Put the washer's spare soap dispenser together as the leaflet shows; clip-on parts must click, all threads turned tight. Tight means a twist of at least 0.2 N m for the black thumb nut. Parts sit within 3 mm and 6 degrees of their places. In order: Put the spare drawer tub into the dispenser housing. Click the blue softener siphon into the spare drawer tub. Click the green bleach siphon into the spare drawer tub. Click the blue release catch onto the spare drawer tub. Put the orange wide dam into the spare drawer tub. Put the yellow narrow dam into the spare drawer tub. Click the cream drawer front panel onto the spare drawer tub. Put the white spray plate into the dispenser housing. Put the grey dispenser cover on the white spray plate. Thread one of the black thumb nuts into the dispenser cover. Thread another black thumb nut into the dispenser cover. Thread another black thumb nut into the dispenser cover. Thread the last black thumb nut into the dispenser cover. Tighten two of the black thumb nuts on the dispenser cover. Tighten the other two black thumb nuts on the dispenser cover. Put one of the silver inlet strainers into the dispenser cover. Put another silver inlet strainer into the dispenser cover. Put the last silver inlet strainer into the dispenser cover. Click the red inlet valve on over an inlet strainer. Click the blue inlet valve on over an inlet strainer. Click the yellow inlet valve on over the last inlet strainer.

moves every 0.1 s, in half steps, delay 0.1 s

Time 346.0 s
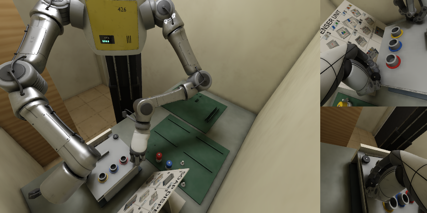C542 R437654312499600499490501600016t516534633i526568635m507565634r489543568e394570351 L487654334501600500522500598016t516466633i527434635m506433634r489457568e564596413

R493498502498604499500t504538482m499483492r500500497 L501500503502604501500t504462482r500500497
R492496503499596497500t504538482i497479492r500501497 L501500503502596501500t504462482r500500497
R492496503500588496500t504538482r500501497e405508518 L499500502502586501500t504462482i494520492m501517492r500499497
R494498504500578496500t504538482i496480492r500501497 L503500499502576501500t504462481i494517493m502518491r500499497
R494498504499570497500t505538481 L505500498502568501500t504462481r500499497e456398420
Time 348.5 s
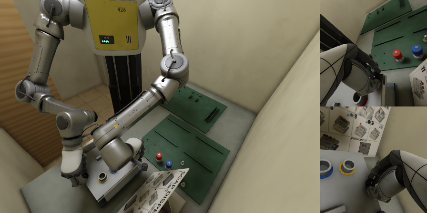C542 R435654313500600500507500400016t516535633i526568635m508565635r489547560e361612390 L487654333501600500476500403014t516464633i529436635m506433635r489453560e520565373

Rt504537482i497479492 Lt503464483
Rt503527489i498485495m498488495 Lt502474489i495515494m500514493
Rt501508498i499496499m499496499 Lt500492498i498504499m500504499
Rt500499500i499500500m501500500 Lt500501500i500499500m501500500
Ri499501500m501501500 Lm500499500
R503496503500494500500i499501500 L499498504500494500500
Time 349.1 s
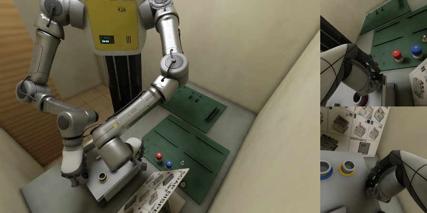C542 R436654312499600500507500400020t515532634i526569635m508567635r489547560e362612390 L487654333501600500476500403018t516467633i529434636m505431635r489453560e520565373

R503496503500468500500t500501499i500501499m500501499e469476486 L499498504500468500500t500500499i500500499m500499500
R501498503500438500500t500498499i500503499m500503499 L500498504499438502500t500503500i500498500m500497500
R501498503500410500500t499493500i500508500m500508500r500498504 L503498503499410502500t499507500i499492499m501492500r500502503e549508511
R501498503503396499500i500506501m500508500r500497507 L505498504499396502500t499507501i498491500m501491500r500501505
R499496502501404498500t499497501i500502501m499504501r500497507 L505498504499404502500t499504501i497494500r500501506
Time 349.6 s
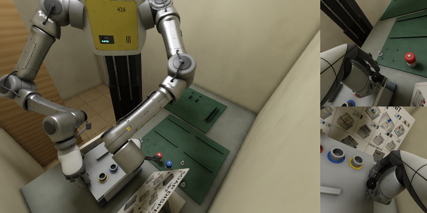C542 R436654313498600500563501422033t515526633i526576635m508575635r489545564e348598382 L486654333501600500536499407032t515473633i529426635m506424635r489455563e531566375

R497496501501426498500r500499506 L505498504499426502500i497499500m501499500r500501506e567502522
R497496501501458496500i500498500r500500504 L503498503499458502500r500501505
Lm501501501r500501504
Lm500501500r500501502
Rr500500501 Lm500501500
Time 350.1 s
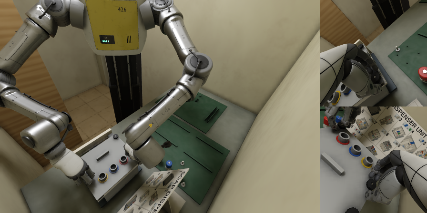C542 R436654312500600500586500449033t515526634i526575636m507576636r489544571e344586376 L486654334500600500565500424034t515474634i526424635m507423635r489456571e541566378

hold
hold
R503498503 L506498502
R506498502 L507498503
hold
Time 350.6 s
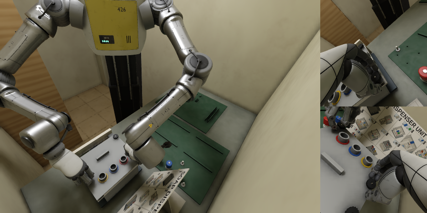C542 R436654312500600500586500448033t515526634i526575636m507576636r489544571e344586375 L487654334500600500565500424034t515474634i526424635m507423635r489456571e541566379

hold
hold
R499498504499500502500t500503500i500496500m500496500 Lt501497500i500502500m500503500
R496498505t501505500i500495500m500494500 L499498502t501495500i500504500m500504500
Ri500494500m500494500 Lt501495500m500504500
Rt501504500i500494500m500494500 Lt501496500i500504500m500504500
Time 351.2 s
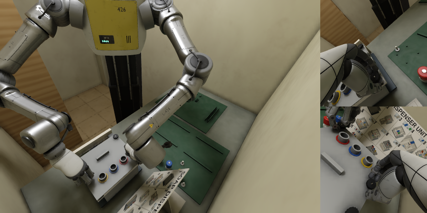C542 R436654313499600500586500448025t515530634i526571636m507571636r489544571e344586376 L487654333500600500565500424027t515470634i526427635m507427635r489456571e541566379

Rt501504500i500499499m500499499 Lt501496500i500504500m500504500
Ri499500499m500500499 Li500504500m500504500
Rt500499500i499498499m500498499 Lt500501500i500499500m499500500
R500498504500504500500t501513496i499489498m500490497r500500498 L503498503500504500500t501486495i499506498m499506497r500500499
R500498504500522500500t503529489i498482495m499483493r500500497 L503498503500522500500t503470488i498514495m499513494r500500497
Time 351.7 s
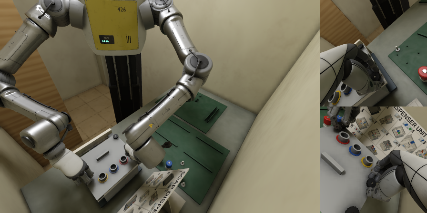C542 R436654313500600500586500448021t516533634i526570635m507570636r489544571e344587376 L487654333500600500565500424022t516467634i526430635m506430635r489456571e541566379

R500498504500542500500t505538482i496477492m499479490r500500497 L501498503500540500500t505461481i497520492m500519491r500500497
R500498504500548500500t504537482i496479492r500500497 L499496504500548500500t504464483i497520493r500500497
R500498504498548499500t504538482i496479492m499479490r500500497 L500496504499548497500t504465483r500500497
R500498504497548501500t504537482i496478491r500500497 L500496504499546497500t504465483r500500497e448498486
R502498505499548502500t504537482r500500497 L502496505500544500500t504464483r500500497
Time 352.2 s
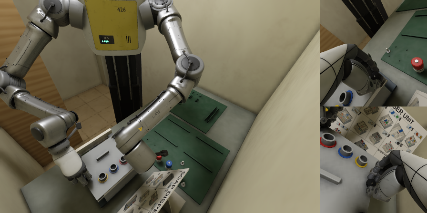C542 R436654313500600500562500421016t516536634i527567636m508568635r489544566e348599384 L487654333500600500534500406016t516464633i526432635m507431634r489456566e530566375

R503498503499546502500t504537482r500501497 L503498503500546500500t504464483r500499497
R503498503499546502500t505537482r500501497e539534511 L503498503501546498500t504464483r500499497
R501496503499548502500t505537482 L501496503499546497500t504464483e460494493
R503498503500546500500t505537482r500501498 L501498503498544499500t504464482r500499498
R503498503497540501500t505537482 L503498503500538500500t504464483
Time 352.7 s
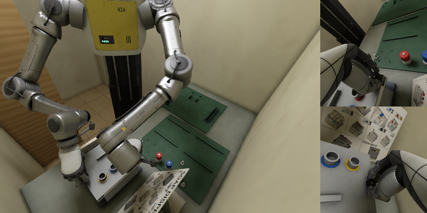C542 R436654313500600500525500403015t516535634i528567635m507566635r489545562e357608388 L487654333500600500493500400016t516463633i526431635m507431634r489455562e522565373

R503498503499532502500t505538481r500501499 L503498503500530500500t503465483r500499499
R503496503499520502500t505537481r500501499 Lt503465483r500499499
Rt505537481 L503498503498506499500t503465483
Rt505537482i493478491 Lt503465483
R504496501500502500500t505537482 Lt503465483
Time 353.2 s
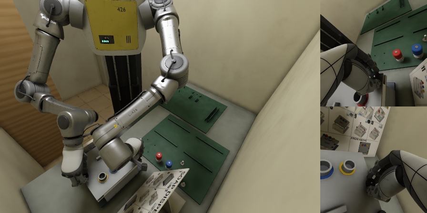C542 R436654313499600500507500400015t516536633i529567635m507567635r489546560e361611390 L486654333500600500476500403016t516463633i526431635m507431634r489454560e520565373

Rt504529488i495483494m499485494 Lt502473488i498515495m499514494
Rt501511497i498494498m500495498 L505498504500502500500t500490497i499505498m500505498
Rt500500499i500501500m500500499 Lt500501500i500499500m501500500
Rt500500499m500500499 Lm501499500
R503498503500496500500t500500499i500501500m500500499 L503498503500494500500i500499500m500499500
R501498503500472500500i500501500m500501500 L503498503500470500500t500500499
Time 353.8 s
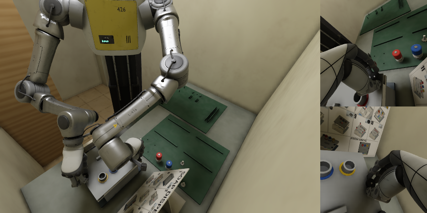C542 R436654313499600500507500400020t516533633i529568636m507568635r489546560e361611389 L487654333500600500476500403020t516466634i526430635m507429635r489454560e520565373

R501498503500442500500t500499500i500503500m500502500 L503498503500442500500t500502500i500497500m500498500e517504505
R501498503502412501500t499494500i499506499m500506500r500499503 L503498503498412499500t499507500i500495500m500494500r500501503
R499498502502394501500t499492501i498506500m500508500r500499506e426402443 L503498503497394501500t499508500m500494500r500501506e574504519
R497496501501402498500t499495501i498504500m500505500r500499506 L505498504499400502500t499505500r500501506
R497496501501424496500i498502500m500501500r500499506 L504498506501422503500t500502501m500498501r500501506
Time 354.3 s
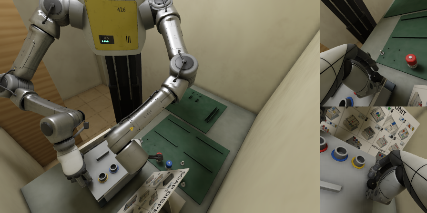C542 R436654313498600500569501427033t515526634i528575635m507576635r489545565e346593379 L487654333502600499542499409033t515473633i526425635m507423635r489455564e535566377

R497496501501456496500i498500500m500498500r500499505 L500498504500454504500m500498501r500501505
Rt500501500r500499504 Lr500501504
hold
L499498504
hold
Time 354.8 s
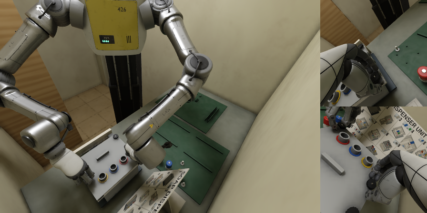C542 R436654313500600500586500448033t515526634i526575635m507575635r489544571e343586376 L487654333500600500565500424035t514474634i526424635m507422635r489456571e541567379

Lm499500501
Rt501503500i500497500m500497500 Lt501496500i499502500m500503500
Rt501505500i500495500m500495500 L501498503498500499500t501494500i499504501m500505500
R501500503i500495500m500495500 Lm500506500
Rt501504500i500495500m500495500 Lt501496500i500505500m500505500
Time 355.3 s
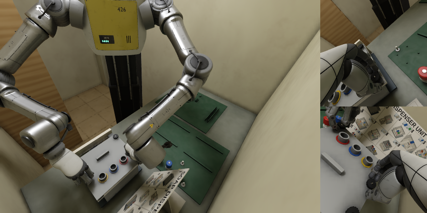C542 R436654313500600500585500448025t515530634i526571635m507571635r489544571e344586376 L487654333500600500565500424027t515470634i525427636m507426635r489456571e542567379

Rt501504500i500495500m500498500 Lt501496500i500507500m500506500
Ri500500499m500501500 Lt501496500i500507500m500506500
Rt500500499i500498500m500498500 Lt500500499i500502499m500501499
Rt501515495i499491497m499491496r500500499 Lt501484495i499509497m500507497r500500499
R503498503499512502500t503529489i497482495m499483493r500500497 L504500501500512500500t503469488i498516494m499514493r500500497
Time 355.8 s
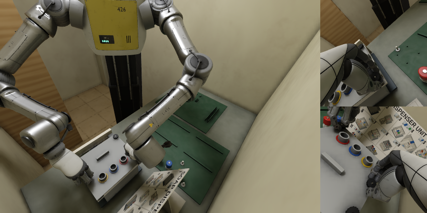C542 R436654313500600500585500448019t516534633i526569636m507569635r489544571e344586376 L487654333500600500565500424019t516466634i526431636m507431635r489456571e542567379

R503498503501532503500t505538482i496478491m499480490 L504498501500532500500t505460481i497522492m499519491e459496484
R500498504500546500500t504538482m499481491r500500497 L501498503498546499500t505462482r500500497
R500498504498548499500t504538482r500500497 L501498503498548499500t504462481i495522491m500520490r500500497
R500496504498548499500t504538481i497480492r500500497 L502498505501546498500t504463482m500519491r500500497
R501496503499548502500t504538482r500500497 L503498503501546498500t504463481r500500497
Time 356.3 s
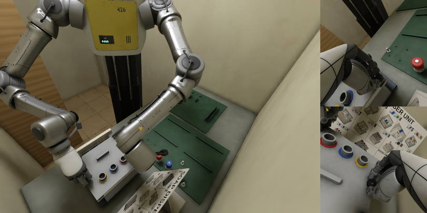C542 R436654313500600501562500421015t516536633i526566635m505569635r489544566e347598383 L487654333500600500534500406016t516464634i525432636m507432635r489456566e532566376

R500496500499546502500t504537482i496481493m500479490r500501497 L503498503498546499500t504462481r500499497
R500496500497546501500t504536483r500501497 L503498503498546499500t504462481r500499497
R500496500497546501500t504536482r500501497e541532512 L503498503499546497500t504462481r500499497e457494489
R498496499499546502500t504536482m500478490 L501498503501546498500t504462481r500499498
R496498499499544502500t504536482i496484493m500477489r500501499 L501498503501542498500t504462481r500499499
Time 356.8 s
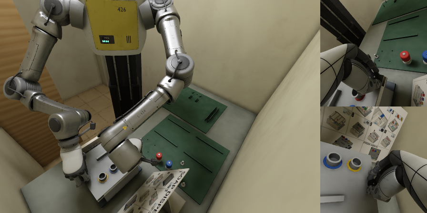C542 R437654313501600500525500403013t516537633i526563634m505570636r489545561e356608388 L487654333500600500494500400016t516464634i524432636m507432635r489455561e523565373

R494498498499536502500t503535483i497486494r499502499 L503498503499536497500t504462481r500499499
R492496499499524502500t503535483i497488495m500476488 L503498503498526499500t504462481
R492496499499512502500t503535483m500475488 Lt504462481
Rt503535483 Lt504462481
Rt503535483 Lt504462481
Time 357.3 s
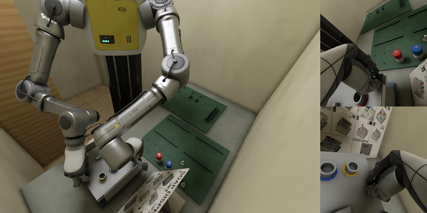C542 R438654313501600500508500400012t516537633i526561634m508571636r488547560e362611390 L487654333500600500477500403016t516464634i524432636m507432635r489454560e521565373

Rt503535483 Lt504462481
Rt503535483 Lt501480492i499512496m500510496
Rt503535483 Lt500501500i500501500m500501500
Rt503535483 Li500499500m500499500
Rt503535483
Rt503535483 L502500501498486499500t500499500i500499500m500499500
Rt503535483i497489495 L501500503500458500500t500500499i500499500
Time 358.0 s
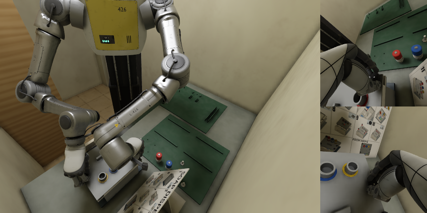C542 R438654313500600500508500400013t516537633i526561634m508571636r488547560e362611390 L487654333500600500477500403021t516467634i525430636m506429636r489454560e521565373

Rt503535483 L501498503500426500500t499504499i499495499m500497499r500500501e529506507
Rt503535483m497474487 L499500504500400500500t499509500i500494500m501493500r500502505
Rt503535483 L499498504499396502500i501496500m501493500r500501506e578504520
R489496500499502502500t503535483 L500498504499408502500t499503500i501499500r500501506
Rt502535483 L499498504499438502500r500501506
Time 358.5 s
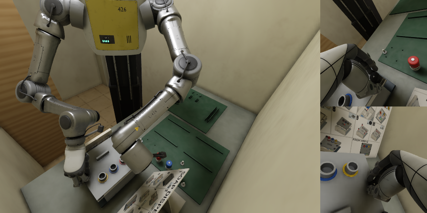C542 R438654313500600500508500400012t517537633i526561634m505571636r488547560e362611390 L488654333501600500549499413035t514475634i525424635m507422635r489455565e538566377

Rt502534483i497490496 L497498503499470502500t500499500
Rt502534483 Lr500501503
Rt502534483m501473486
R490498498t502534483 Lm499501500
Rt501534483 L493498502
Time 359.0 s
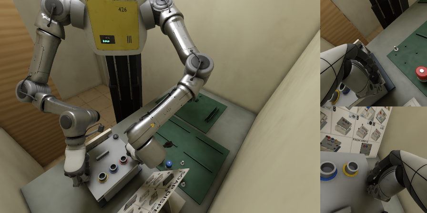C542 R438654313500600500508500400011t517538633i526561634m501570635r488547560e362611390 L488654334501600500565499424035t515474634i526425635m507421635r489457571e542566379

R490496498t501534483 Lm499501501
Rt501533484i496488495 L491498501t500498500i500503500m500502500
Rt500533484 L491496501t501497500i500504500m500504500
Rt500533484m506475486 L491496501501500503500i500504500m500505500
Rt500533484 Lt500497500i500504500m500504500
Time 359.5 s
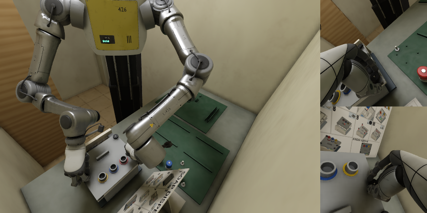C542 R438654314500600500508500400010t517538633i526562634m500568635r488547560e362611390 L487654333500600500566500424029t515472634i525428635m506425635r489457571e541566379

Rt499533484 L497498503500500500500i500504500m500505500
Rt499534483i496484493m502475487 Lt500497500i500499500m500505500
Rt499534483m501476487 Lt500497500i500499500m500505500
Rt499534483m502475487 Lm500505500
Rt499534483m505475486 L497498501500512500500t500497501m501500500
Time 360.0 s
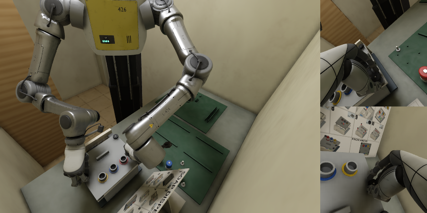C542 R437654313500600500507500400012t517538633i526564635m500567635r488547560e362611390 L487654333499600500565500424022t516468634i526429635m506432636r489457571e541567379

Rt498534483 L497498501500532500500t500495499i500504499m500504498
Rt498534483m502476487 L499498502498546499500t502479493i498512497m500511495r500499498
Rt498534483 L499498504499548497500t504467485i497518494m499518492r500500497e446496483
Rt498534483m505476487 L499498504501546498500t502474489i498514495m499514493r500500497
Rt497534483 L499498504501544498500t503472488i498516495m499515493r500500497
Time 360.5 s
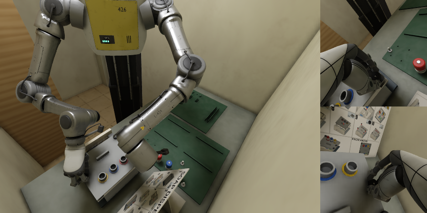C542 R437654313500600500507500400011t517538633i527564635m499566634r488547560e362612390 L486654333499600500538500407016t516464633i525430635m506433635r489456569e531566375

Rt497534483i496483493 L499496504498544499500t503468485i498518493m500517492r500500497
Rt497534483 L500496504499546497500t504464483i497520493m501517492r500500497
Rt496534483m504477488 L503498503499546497500t503465483i497521492r500499497e459494490
Rt496534483 L506496502499546497500t503465483m500514493r500499497
Rt496535483m502478489 L507496503499542497500t503465483i498522492r500499497
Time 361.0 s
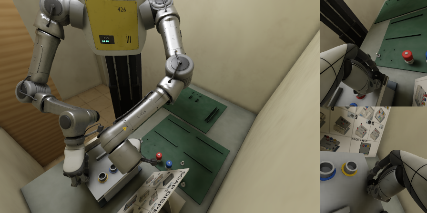C542 R436654313500600500506500400014t516536633i528565635m507568635r488547560e362612390 L485654333499600500498500400014t516463633i525429635m507438633r489456564e522565373

Rt496536483i494481492m498481491 L510498502499534497500t503466483i498523491m499511494
Rt496536483m497482492 L513496501498522499500t503464482i497526490m499511495r500499498
Rt497536482m497481491 L513496501498510499500t503465483i496527490m500509496
Rt496536483m498479490 Lt503465483i496527490r500498499
Rt496536483 Lt503464483
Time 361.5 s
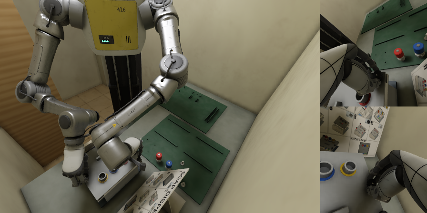C542 R436654313500600499506499400015t516536633i526566635m506569635r488547560e362612390 L485654334499600500476500403011t517462633i524428636m506442633r489454560e520565373

Rt496535483m500478489 Lt503464483
Rt496535483 Lt501481493i497514496m500504498
Rt496535483m499479489 Lt500501500i498500500m499500500r500501500
Rt496536483m498480491 Li498499500m500499500
Rt496536483m499480490
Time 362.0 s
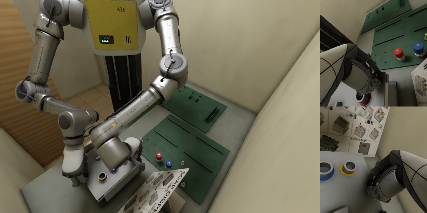C542 R437654313500600499506499400015t516536633i526566635m505568635r488547560e362612390 L485654334499600500476500403014t516464633i525427636m506440633r489453560e520565373

Rt496535483m500479489 L511498500501484498500t500500499i500500499m501499499
Rt496535483m499479490 L513498501501456498500i500499500
Rt496535483 L513498501498426499500t499504500i500495500m501495500r500500501e538504508
Rt496535483m501479489 L514498503498400499500t499509501i500493500m501487501r500502505e568504514
Rt496535483 L511498504500396500500t498509501i500496500m501485502r500501506e584504522
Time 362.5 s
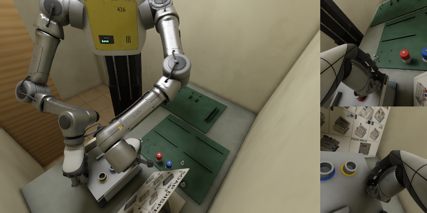C542 R437654313500600500507500400015t516536633i526566635m504568635r488547560e362611390 L486654333500600500514500401023t516468633i525423636m506435634r489454561e528566375

Rt495535483 L507498505501408503500t499505501i501500500m501487501r500501506e580504525
Rt495536483 L502496505501436503500i500503500m500496501r500501506
Rt495536483 L499496504499470502500t500499500i500503500m500501501
Rt495536483 Li500503500m499504500
Rt495535483 L497498503499498502500r500500501
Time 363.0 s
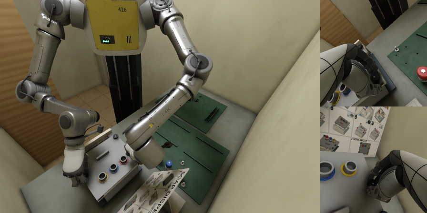C542 R437654313500600499507500400015t516536633i526566635m505568635r488547560e362611390 L487654333501600500565500424035t514474634i525423636m507423636r489456570e541566379

Rt495535483
Rt495536483m501479490 Lt500497500i500504500m500503500
Rt494535483 Lt501496500i500506500m500505500
Rt494536483m500479490 L501498503t501496500i500506499
Rt495536483m499480490 Lt501496500i500506499m500505500
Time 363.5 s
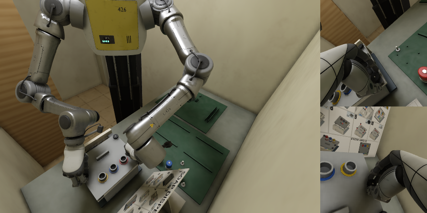C542 R436654313500600499506499400016t516536633i526566635m507568635r488547560e362611390 L487654334500600500566500425026t515471634i526429636m506428635r489456571e542566379

Rt495536483 Lt501496500i500501500m500505500
Rt494536483 Lm500499500
Rt494535483 Lt500499500
Rt494535483 Lt501487496i499508498m500508497r500500499
Rt494536483 L499498504500512500500t503473490i498516495m500516494r500500497
Rt494536483 L499498502500534500500t503473490m500516494
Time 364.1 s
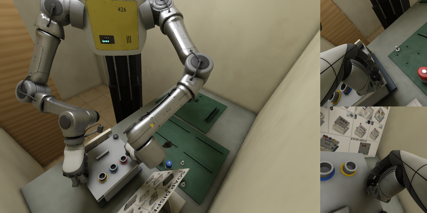C542 R437654313500600499506499400015t516536633i526566635m506568635r488547560e362611390 L487654334500600500565500424019t516465634i526431635m506430635r489456570e541566379

Rt494535483 L499498502500546500500t502473489r500500497
Rt494535483 L499498502498548499500t503472489i497514495m499516494r500500497
Rt494536483 L499498502498546499500t503468486i497517494m499517493r500500497
Rt494536483 L501498503501546498500t504465483i497520492m499518491r500500497
Rt494535483 L501498503501546498500t504463482i497521492m500518491r500499497e449494488
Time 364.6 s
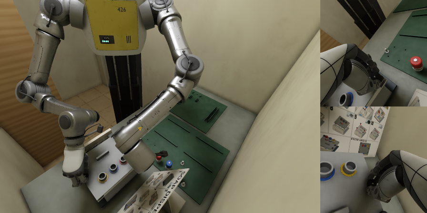C542 R437654313500600499506499400015t516536633i526566635m506568635r488547560e362611390 L487654333499600500531500405016t516464633i526432635m505433635r489456565e530567375

Rt494535483 L499498502499546497500t504464483m501519491r500499497
Rt494536483 L499496504498546499500t504465483
Rt494536483 L500498504498546499500t504465483r500499498
Rt494535483 L505498504499542497500t504465482i494522491m500517491
Rt494535483 L507498503499536497500t504465482m500515492r499499499
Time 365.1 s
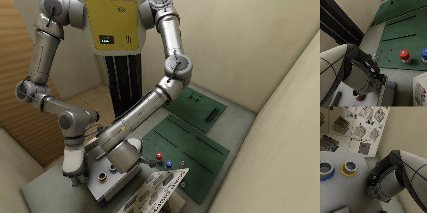C542 R436654313500600499506499400015t516536633i526566635m506568635r488547560e362612390 L486654333499600500490500400014t516463633i528431636m505435634r489455561e522566373

Rt493535483 L507498503498524499500t504464483r499499499
Rt494535483 L507496503498512499500t503465483i497525490m502514493
Rt494535483 Lt503465483i497526490
Rt493535483 Lt503465483
Rt493535483 Lt503465483m500511494
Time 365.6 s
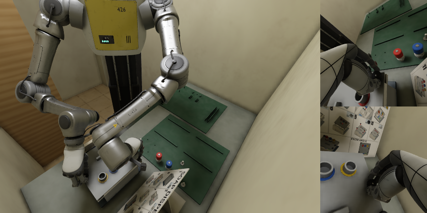C542 R436654313500600499506499400015t516536633i526566635m506568635r488547560e362612390 L485654333499600500476500403013t516463633i528430636m506437634r488454560e520566373

R497498501t495519493i498489496m500489495 L513498501t501481493i497513496m500506497
Rt500501500i500500501m500499500 Lt500499500i501500500m500500501
Rt500499500i500501500m500501500 Lt500501500i500499500m500499500
hold
Ri499499499m500501500 Lt500500499i500499500m501499499
Rt500500499i499500500m500501500
